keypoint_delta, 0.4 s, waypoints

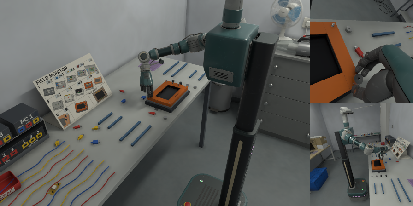R -46 844 1329, 0 100 0, 13 0 -99, 24, tips 14 27 124, 24 67 125, 6 67 125, -10 41 59, -22 41 53. Base. Camera 1715, -1 57 82, 100 2 0

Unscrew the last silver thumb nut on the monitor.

R502500500536500494461500507t501500500i500501500m500500500r500500504l500498505 B500500500
